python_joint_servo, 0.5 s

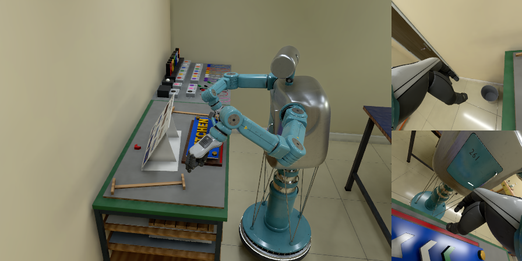R joints 94 13 -86 86 121 -95 -94, 385 -20 946, 0 0 -100, -98 21 0, 21, tips 15 21 124, 15 72 125, 6 43 74. L joints 107 82 -62 76 66 -89 39, 479 638 1152, 15 -14 -98, -67 -74 0, 24, tips 15 -20 124, 15 -75 126, 6 -43 74. Torso joints 265. Base. Camera 381 1522 1820, 10 -86 -50, -99 -13 2
right.servo_j([1.633, 0.233, -1.506, 1.497, 2.112, -1.662, -1.632])
right.gripper.move(0.021)
right.move_thumb(0.015, 0.021, 0.124)
right.move_index(0.015, 0.072, 0.125)
right.move_middle(0.006, 0.043, 0.074)
left.servo_j([1.860, 1.426, -1.075, 1.320, 1.160, -1.550, 0.678])
left.gripper.move(0.024)
left.move_thumb(0.015, -0.020, 0.124)
left.move_index(0.015, -0.075, 0.126)
left.move_middle(0.006, -0.043, 0.074)
torso.move(0.265)
base.move(0.000, 0.000, 0.000)

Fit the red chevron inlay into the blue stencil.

right.servo_j([1.633, 0.231, -1.507, 1.494, 2.112, -1.663, -1.633])
left.servo_j([1.859, 1.426, -1.075, 1.318, 1.160, -1.548, 0.678])
left.gripper.move(0.025)
left.move_thumb(0.015, -0.019, 0.124)
left.move_index(0.015, -0.074, 0.126)
base.move(-0.053, 0.113, -0.220)
